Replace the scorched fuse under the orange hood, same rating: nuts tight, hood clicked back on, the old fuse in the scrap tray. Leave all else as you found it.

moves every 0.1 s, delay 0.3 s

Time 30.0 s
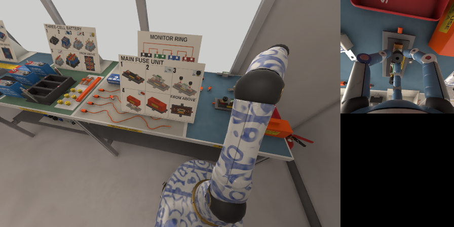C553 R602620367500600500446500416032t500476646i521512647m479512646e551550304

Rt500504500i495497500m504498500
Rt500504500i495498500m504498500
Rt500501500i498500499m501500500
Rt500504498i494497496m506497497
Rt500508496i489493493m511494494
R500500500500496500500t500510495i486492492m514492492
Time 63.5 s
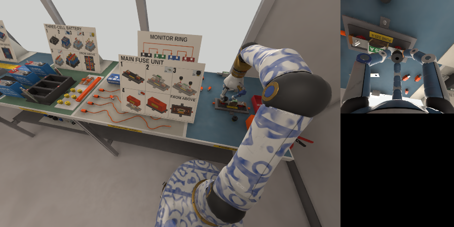C553 R578620371500600500414500550033t500476646i521512647m479512646e561544293

R500499500500556499500
R500499499501555499500
R500500500501555500500
R500500500501556500500
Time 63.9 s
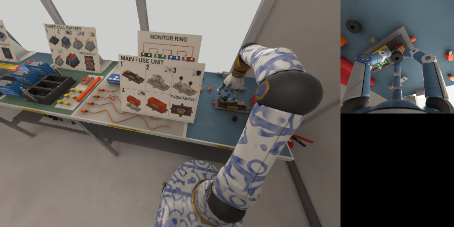C553 R578620371500600500481500598033t500476646i521512647m479512646e558544294

R500500500500556500500
R500500499500555500500
R501500499500556499500
R500499500501556499500
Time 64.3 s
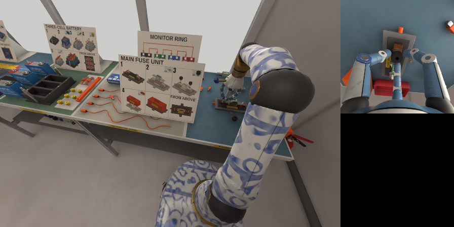C553 R578620371500600500560500580033t500476646i521512647m479512646e555544294

R500499500501556499500
R500500500501556500500
R500500500501555500500
R500499500500555499500
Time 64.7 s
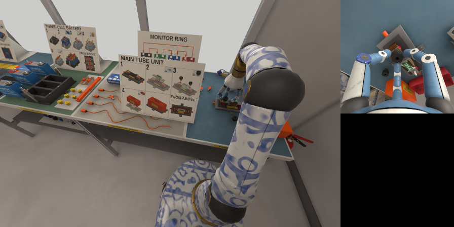C553 R578620371500600500600500507033t500476646i521512647m479512646e551544296

R500499500500555499500
R500500500501556500500
R500500499501556500500
R500500500500553499500
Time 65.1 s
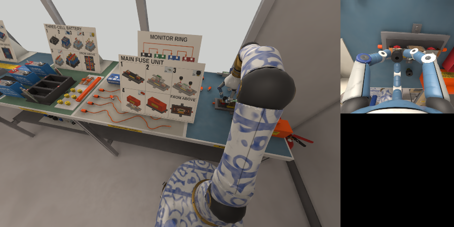C553 R578620371500600500572500431033t500476646i521512647m479512646e548545297

R500500500500545499500
R500500500500540500500
R500500500500531500500
R500500500500516500500e493502503
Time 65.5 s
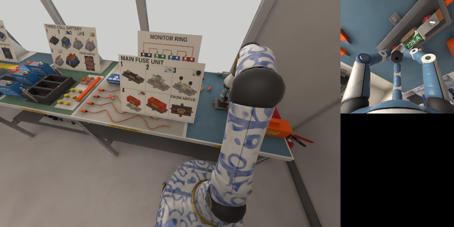C553 R578620371500600500500500400033t500476646i521512647m479512646e545545298

hold
R500500500500500500500
hold
Rt500504500i496498500m504498500
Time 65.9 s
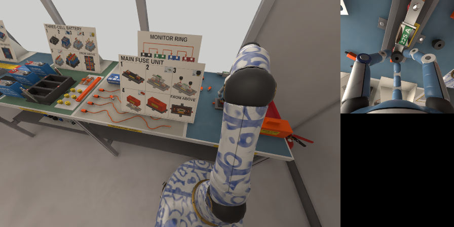C553 R578620371500600500464500407033t500476646i521512647m479512646e542546299

Ri496497500
Rt500504500i496497500m504497500
R500499500t500505500i496497500m504497500
Ri495498500m500499500
Rt500502499i497498498m503498498
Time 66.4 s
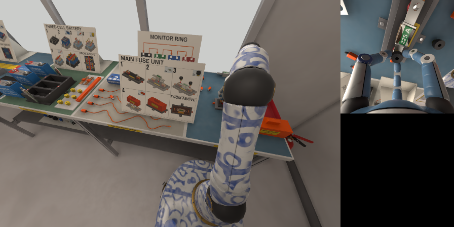C553 R578620371500600500464500407027t500478646i519511647m481511647e541546300

Rt500505497i492495495m509495495
Rt500507496i490494494m512493494
R500500500500492500500m510494495
R500499500500470500500i491495496
R500499500500451500500
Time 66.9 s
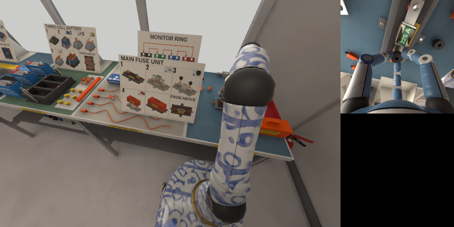C553 R578620371500600500464500407023t500481646i516509646m483510646e541546299

R500499500500444500500t500508497i490493495m511494495
R500499500499443500500t500509496i489492494m512494494
R500499500499443501500t500510495i488492493m514493493
R500499500500443501500
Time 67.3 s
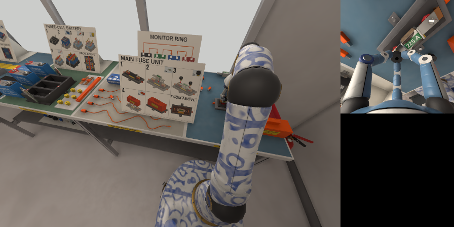C553 R578620371500600500515500401022t500481646i515510646m483510646e543546299

R500499499500443501500t500510496
R499499499499443500500
R500499500499443500500
R500499499500444501500
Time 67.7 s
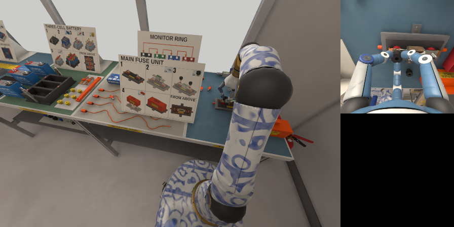C553 R578620371500600500585500447021t500481646i515509646m483510646e547545297

R500499499500443501500
R500499499499443501500
R500499499499443500500
R500500499499444500500
